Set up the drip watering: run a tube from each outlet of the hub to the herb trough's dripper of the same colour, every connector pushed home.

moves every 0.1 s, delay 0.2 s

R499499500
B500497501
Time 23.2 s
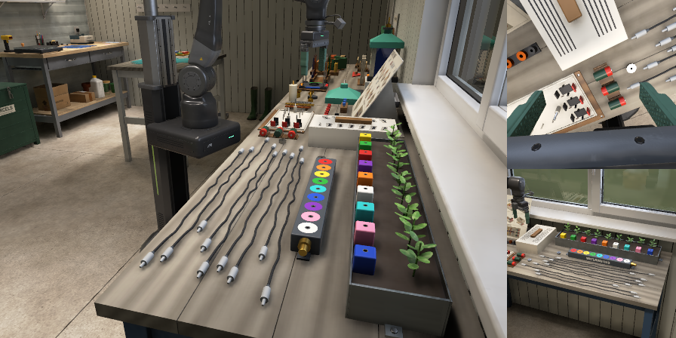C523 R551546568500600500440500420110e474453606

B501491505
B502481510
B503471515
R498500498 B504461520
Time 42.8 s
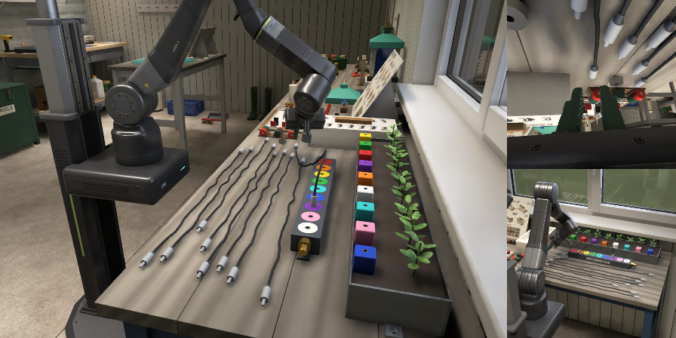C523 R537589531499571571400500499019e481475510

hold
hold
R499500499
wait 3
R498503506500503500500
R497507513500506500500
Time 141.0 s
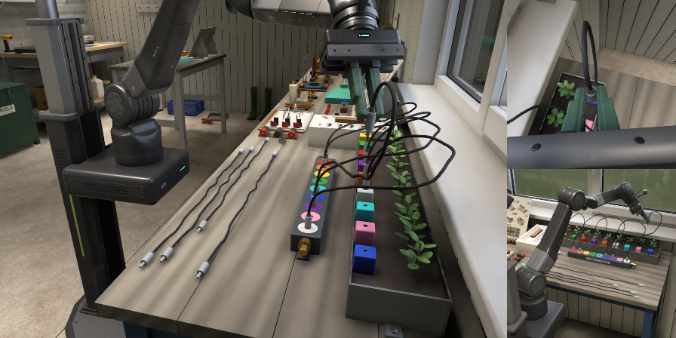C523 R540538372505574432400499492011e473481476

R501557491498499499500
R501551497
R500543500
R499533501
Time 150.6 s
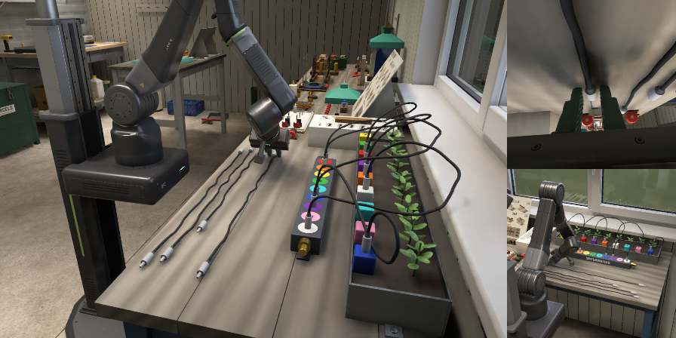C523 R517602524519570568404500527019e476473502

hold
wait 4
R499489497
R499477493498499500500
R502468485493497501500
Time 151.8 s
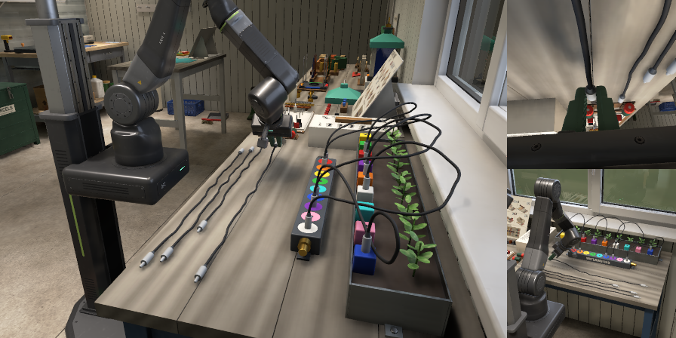C523 R519589516513579560402500522011e463464507

R513479466473489503500
R512484467472490502500
R512487468473490500500
R511489470473489499500
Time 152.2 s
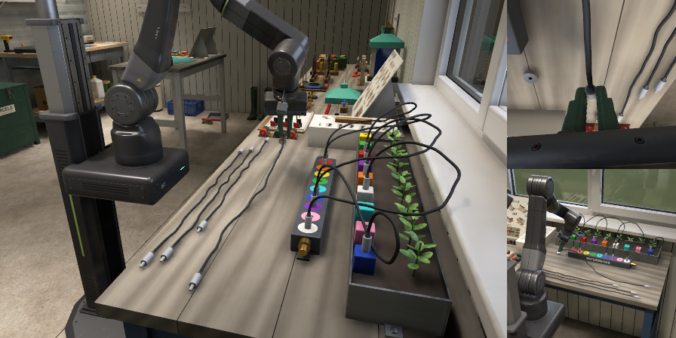C523 R524578501501596528400500506011e458461513

R511490470473488498500
R511492470473489497500
R511495470473489496500
R512497469473489495500
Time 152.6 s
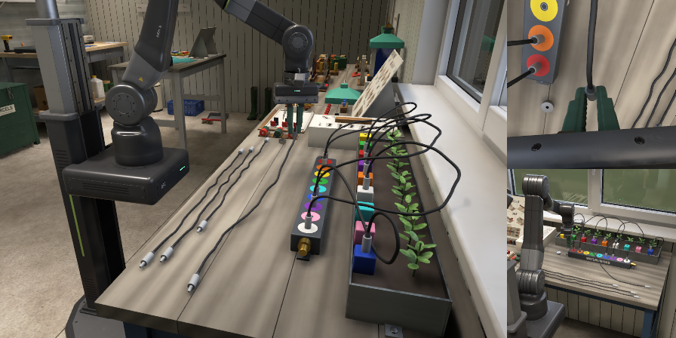C523 R529573488501599490400500491011e457460517

R511498467474489494500
R511500467476489494500
R511503467477490493500
R511508468481491493500
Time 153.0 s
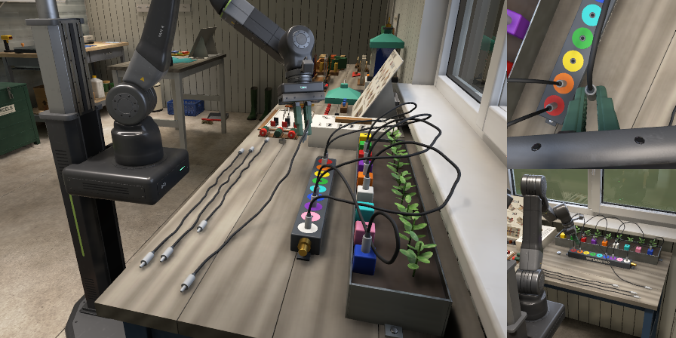C523 R534572474512588455403500476011e460461517

R510514470485493495500
R508520474491495497500
R506525480495497498500
R503525487
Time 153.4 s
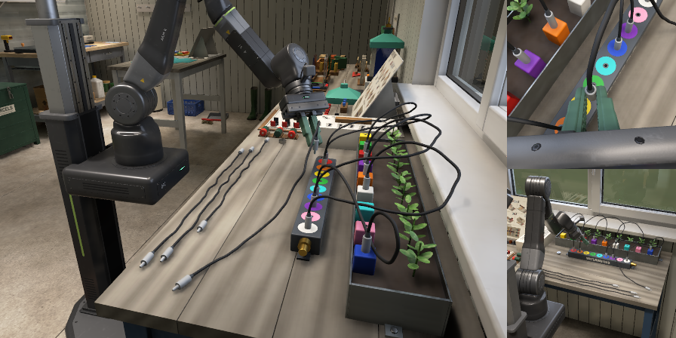C523 R539576461524573436406500465011e468466512

R501522494
R499512498
R499504500
hold
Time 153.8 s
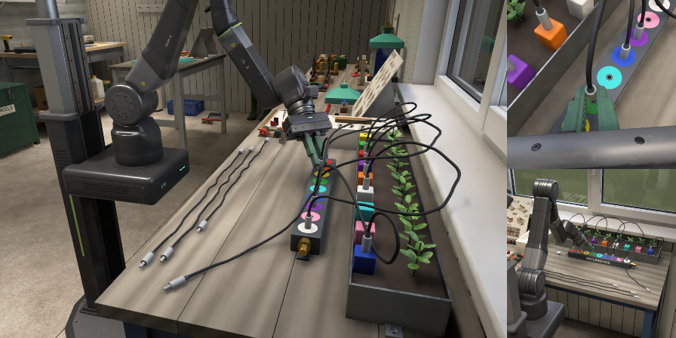C523 R540585456526571434407500463011e474470507

hold
hold
R499502500
R499504500
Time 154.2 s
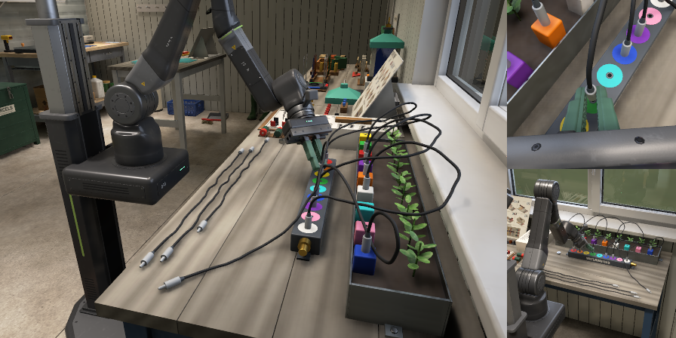C523 R540586456526571434407500463011e474471507

R499506500
R499506500
R499507500
R499509500
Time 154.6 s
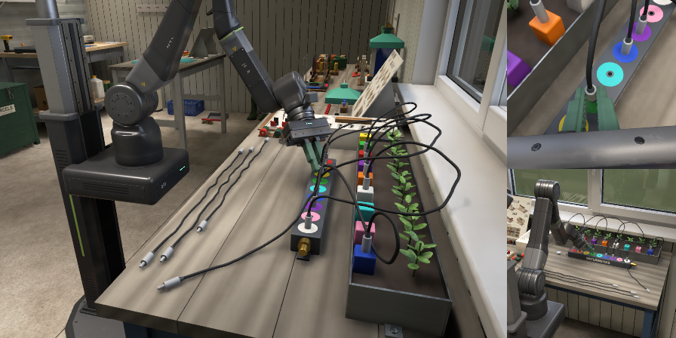C523 R540588456526571434407500463011e476472506

R499511500
R499512500
R499515500
R499518500
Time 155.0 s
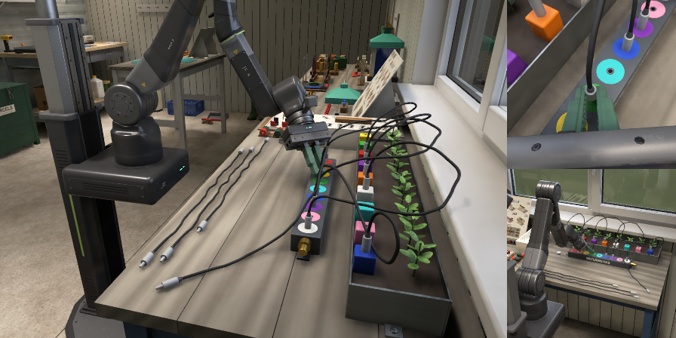C523 R540590456526570433407500463011e478473506

hold
hold
R499509500
R499504500
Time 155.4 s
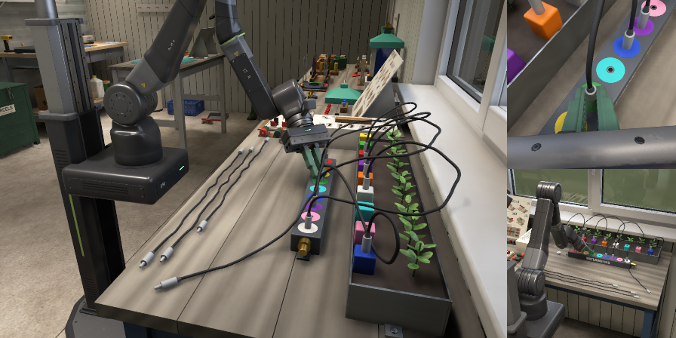C523 R540591456527569433407500463011e479474505

R499501500
R499498500
R499497500
hold
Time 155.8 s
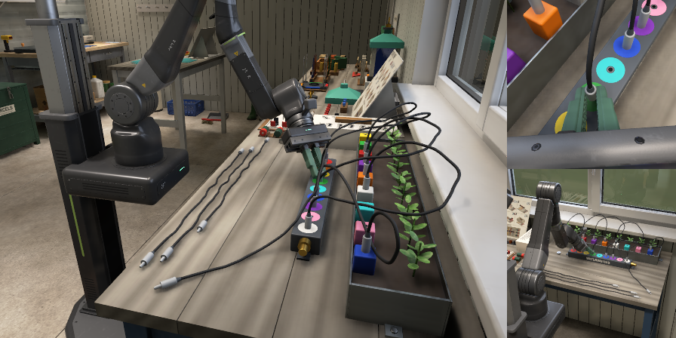C523 R540591456526570434407500463011e478474506

hold
R499497501499500499510
R499497501499500499508
R499497501500500500500
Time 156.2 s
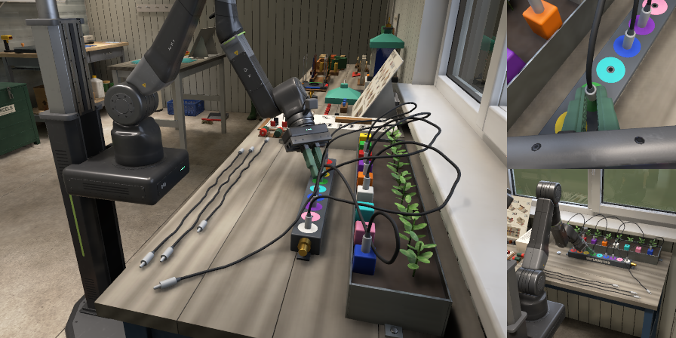C523 R540591456526571435407500463011e478473506

hold
hold
R499501500
R497495504
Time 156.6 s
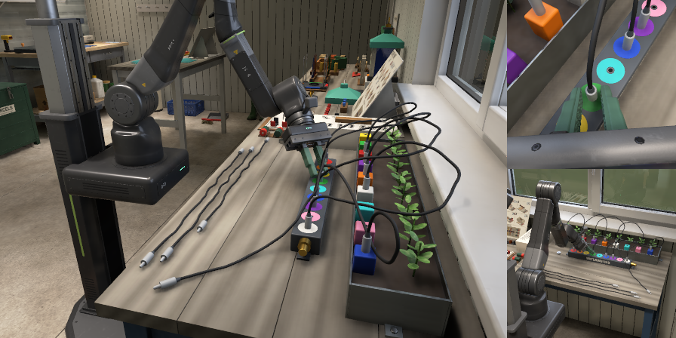C523 R540590456526571434407500463019e477473506

R494485511
R491473518
R488462520501499500500
R486455515503496501500
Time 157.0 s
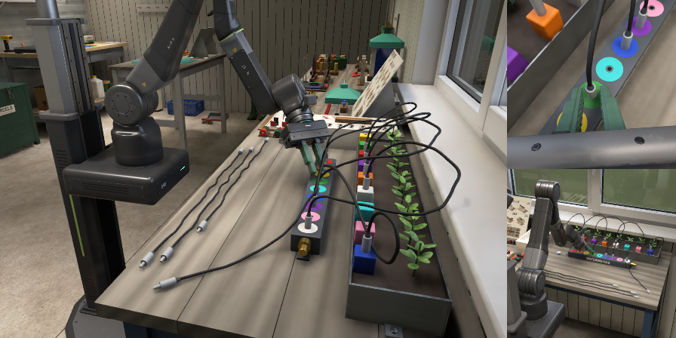C523 R539586459526571434407500463019e472469510

R484452505506491503500
R483457495508489505500
R483466488509489505500
R484476484508489505500
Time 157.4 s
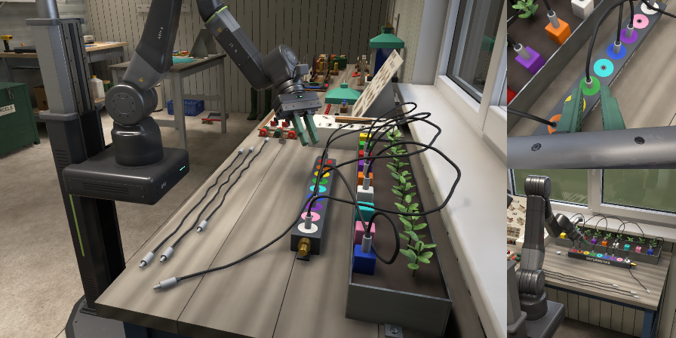C523 R533568464530575441411500455019e452458514

R485482481507489505500
R485486479507489506500
R485488479507489507500
R485491478507488508500
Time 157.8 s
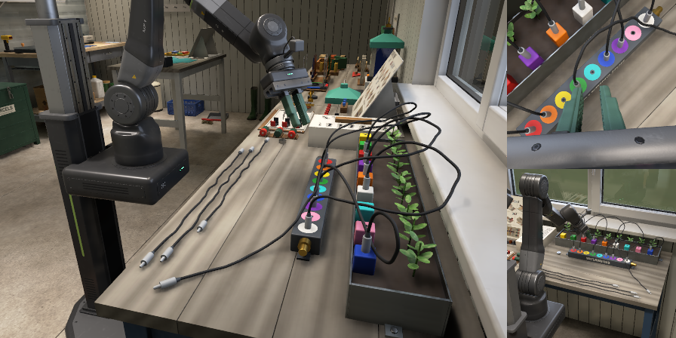C523 R527558457532584456419500441019e440454513

R485492477508487508500
R483494474509485509500
R481495471509483512500
R480496467509480514500
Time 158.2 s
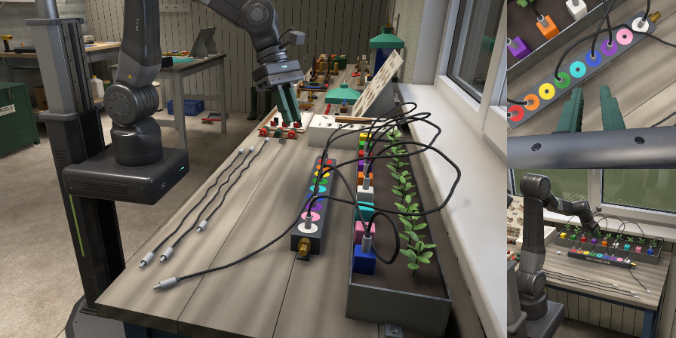C523 R520554447530591472431500428019e438454508

R480497465509478516500
R479499464509477518500
R479502465507476519500
R479504466506476519500
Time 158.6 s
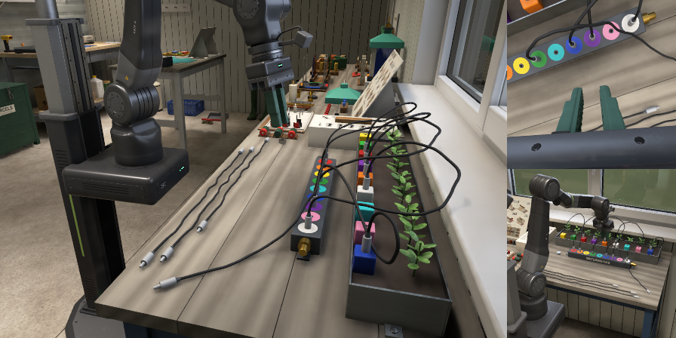C523 R512553433515599492455500411019e445458496

R478505467504477519500
R478507467502477520500
R478508467500477520500
R477510466498477520500
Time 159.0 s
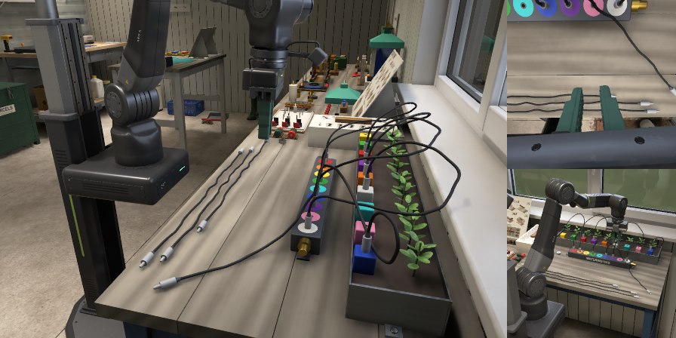C523 R503555418488599502488500401019e456466483

R475513466497477520500
R474517466495477519500
R473522464493476518500
R471528464492477518500
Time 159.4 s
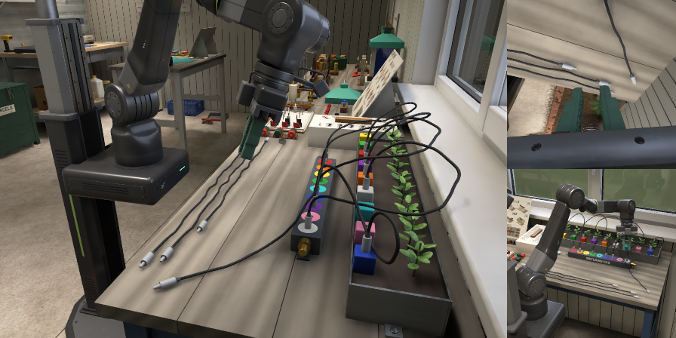C523 R493560403461592492522501402019e463474475

R471536465491479517500
R475541470491481513500
R479541478492485509500
R484537486495490506500
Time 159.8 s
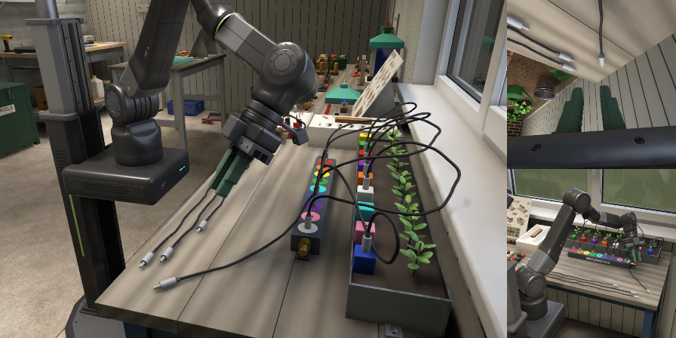C523 R481573388445577468551501414019e466480468

R490532492497495503500
R494521496
R497509499
hold
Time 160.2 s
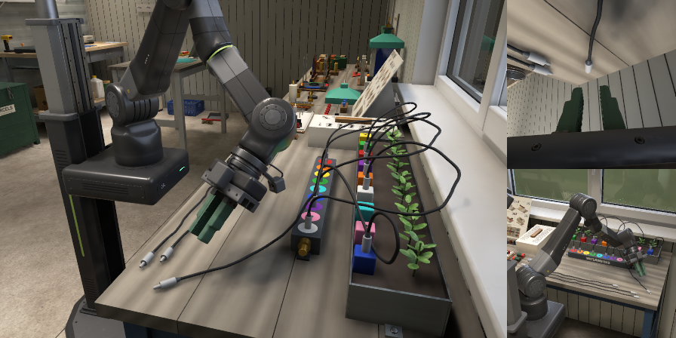C523 R475588382444571457562501421019e468486462

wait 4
R499499502
hold
hold
hold
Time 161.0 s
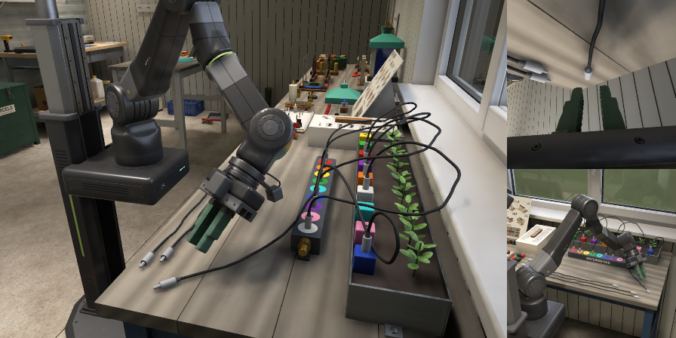C523 R474589382444571457562500421019e468486462

R494502498500502500500
R488507494500506500500
R483512490500510500500
R482514488500511500500
R483516490499508500500
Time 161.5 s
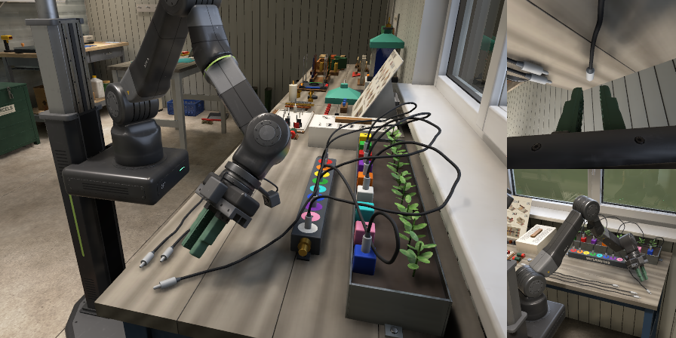C523 R470592379441571461555500417019e468489458

R485516493
R488515495
R492513496500500500500
R495509499
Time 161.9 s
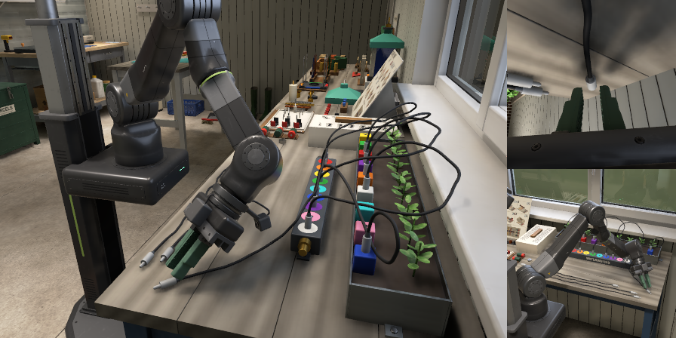C523 R464599375438570465549500413019e468495453

R498504501
R500501501
R500500501
hold
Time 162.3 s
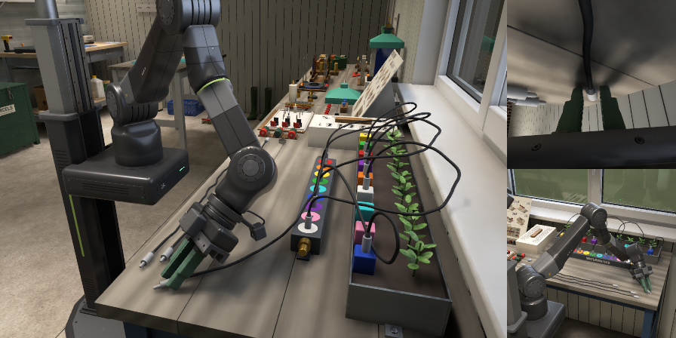C523 R463602375438570465549500413019e468496451

R500500501500500499481
hold
hold
hold
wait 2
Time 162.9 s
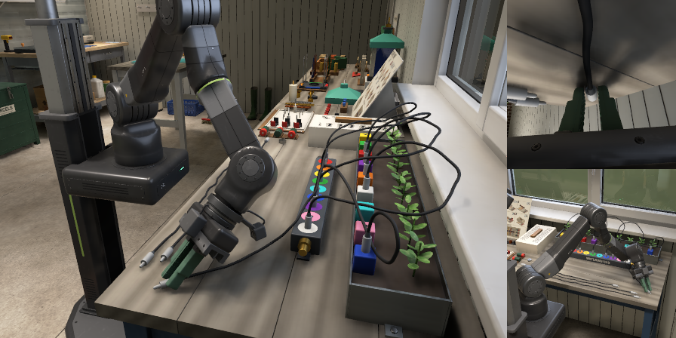C523 R463602375438571466549500413012e468496451

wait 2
R502488503
R505474506
R511461511
R516455516501500499500
R522450521502500496500
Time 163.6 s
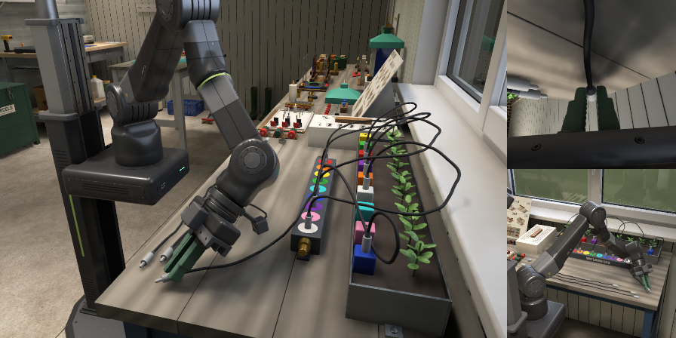C523 R465596376439571465549500413012e467491456

R526448526504500494500
R529449530505500492500
R531452531506500491500
R532454533506500490500
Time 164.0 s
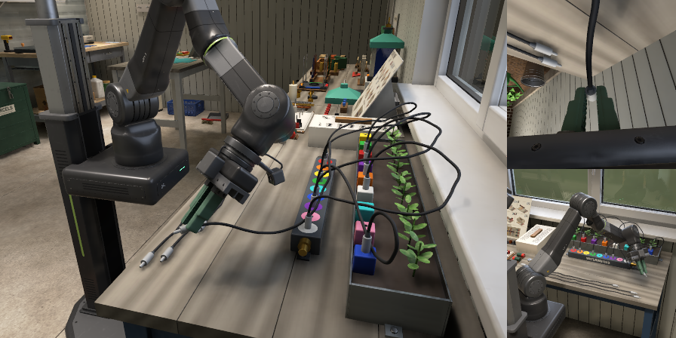C523 R475575385444576468549500413012e464479469

R533455534507500488500
R534456536508499487500
R535458537508499486500
R537461539509499486500
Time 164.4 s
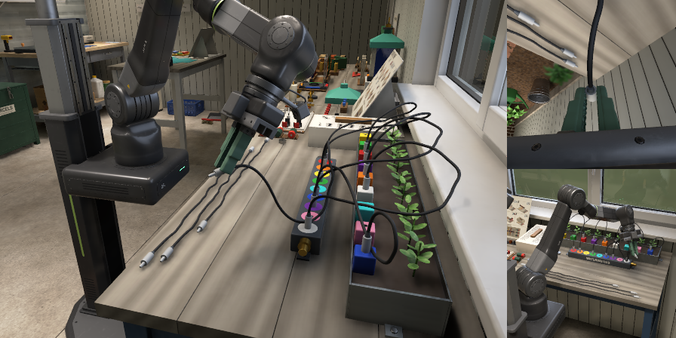C523 R489555399457587475550500413012e460470480

R537463540510500485500
R537465540510500485500
R537467541510499484500
R538470542510499484500
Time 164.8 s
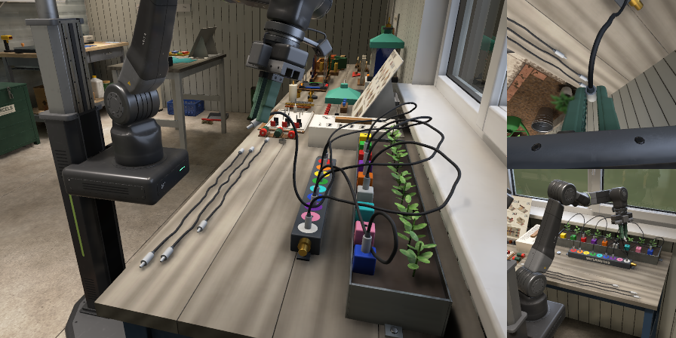C523 R506539415476596486551500414012e456465489

R538473543510499483500
R539477545511499483500
R539479545511500483500
R539483546511500484500
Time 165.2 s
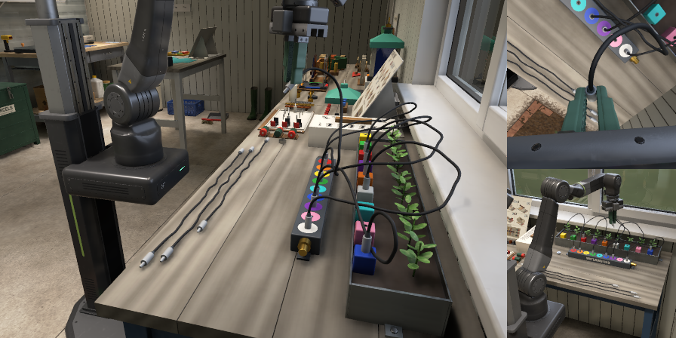C523 R522527432500600500553500415012e453461495

R539487546510500484500
R539491546510499484500
R539495547510499485500
R540500547510500485500
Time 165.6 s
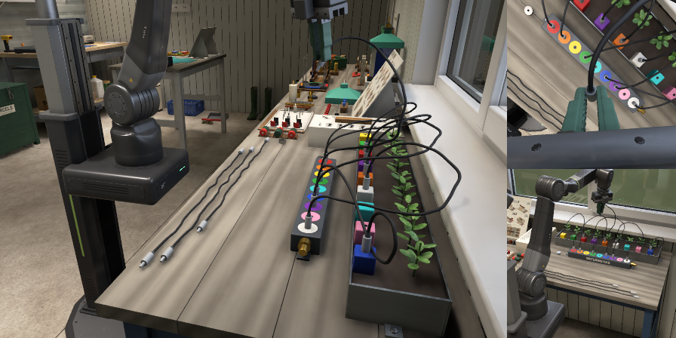C523 R540520451523596514553500415012e452460500

R540505547510500486500
R538512545509500487500
R537520543508500488500
R535529540507500488500
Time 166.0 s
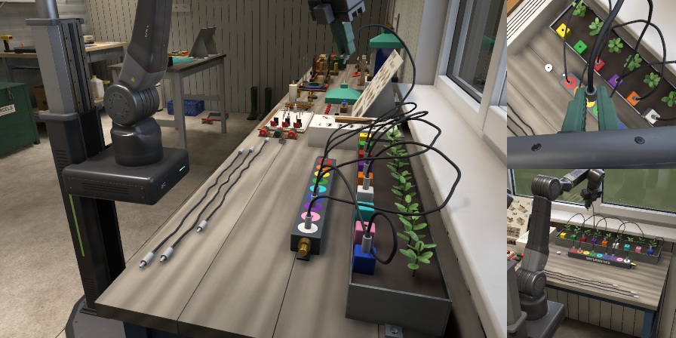C523 R557521471542587527554500416012e453460504

R532539535507500489500
R525550527506500491500
R518557519505500493500
R511561512503500495500
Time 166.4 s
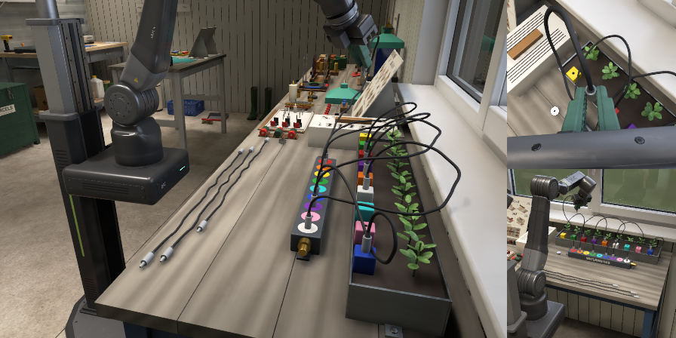C523 R572534487555576536555500417012e460463505

R506560506
R503553503501501499500
R501545501
R499536500500500500500
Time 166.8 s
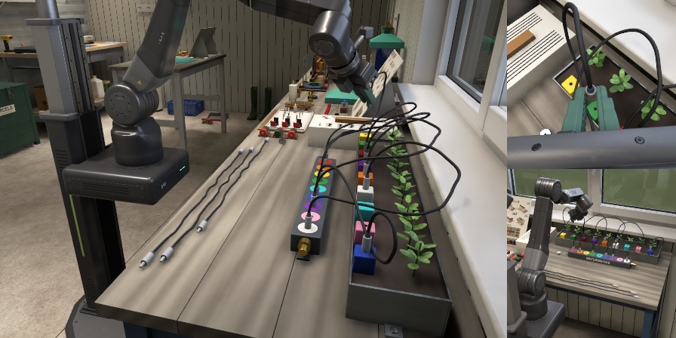C523 R577559492559571539555500417012e470469503

R499526500
R498514501
R498505501
hold
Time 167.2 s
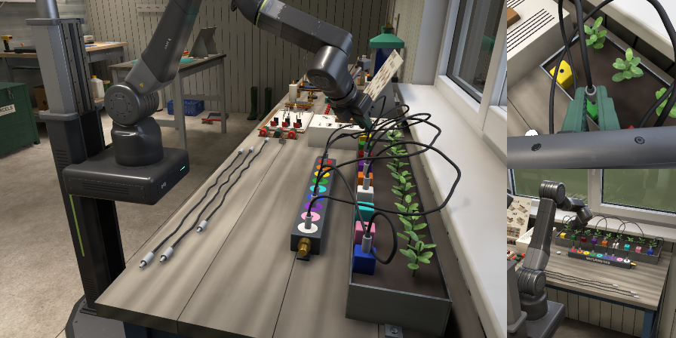C523 R577573492559571539555500417012e476473501

hold
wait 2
R499499499
hold
hold
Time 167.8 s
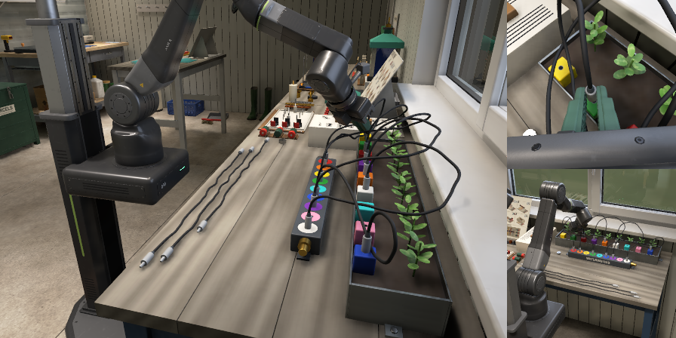C523 R577573492559571539555500417012e476473501

hold
R499502501
R499504501
R500506500
R500506500
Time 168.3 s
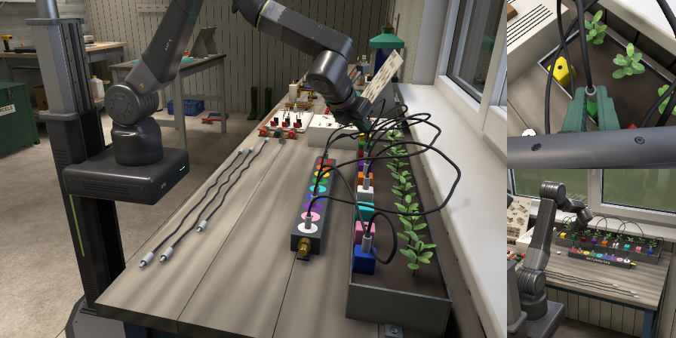C523 R577574492559571539555500417012e476473500

R499508500
R499510500
R499512500
R499514500
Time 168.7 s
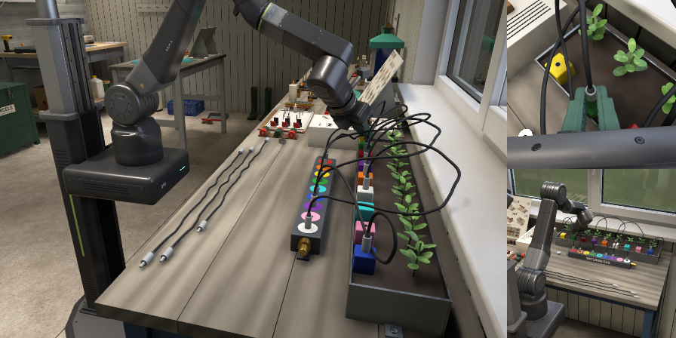C523 R577577492559570539555500417012e478475500

R499517500
R499517500
R499517501
hold
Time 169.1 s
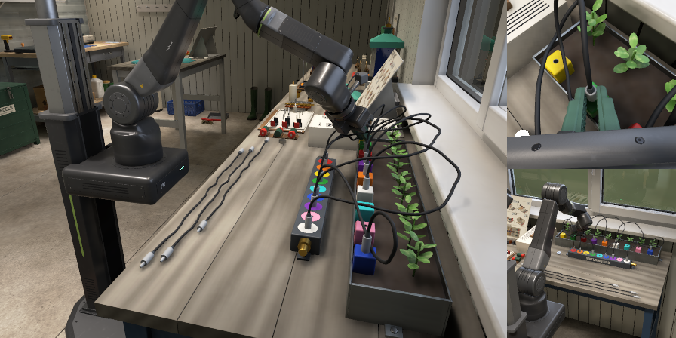C523 R577579492561569540555499417012e479476499

R499511501
R499506501
R499501501
R499498500
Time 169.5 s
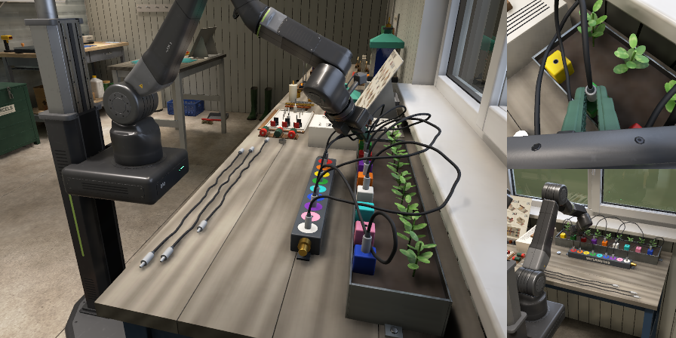C523 R577579492561568540555499417012e478476499

hold
hold
R498497500500500500510
R498497500500500500508
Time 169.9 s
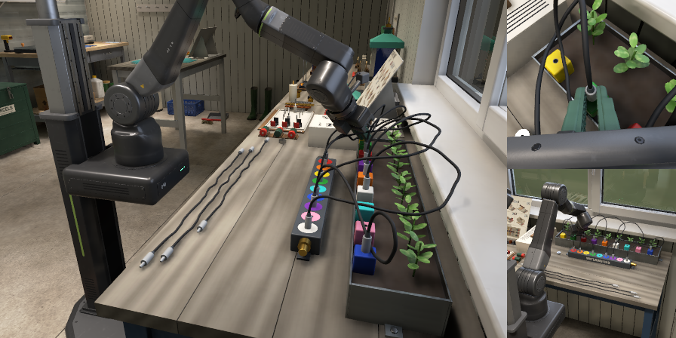C523 R577579492559571539555500417011e478475499

hold
hold
R497497500
R493491496
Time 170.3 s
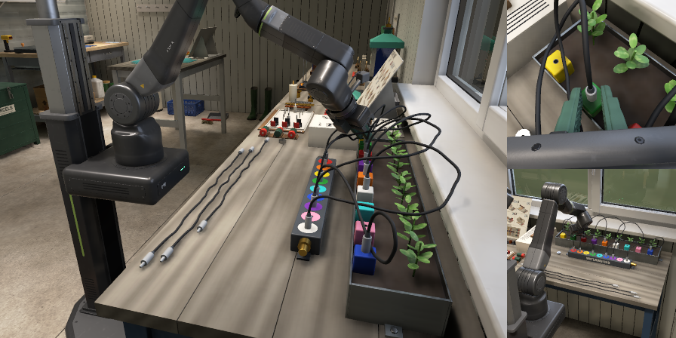C523 R577578491559570539555500417021e478475500

R486481491
R479468486499500501500
R474460484498499502500
R470454483496497505500
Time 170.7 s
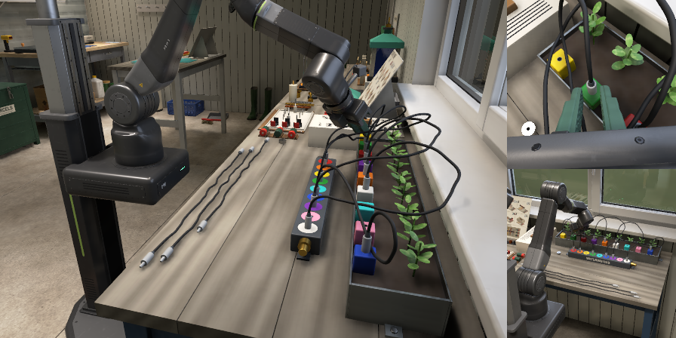C523 R572571488559571539555500417019e472470500

R466453482493495509500
R460457481490493513500
R455466479488491515500
R450477477486490517500
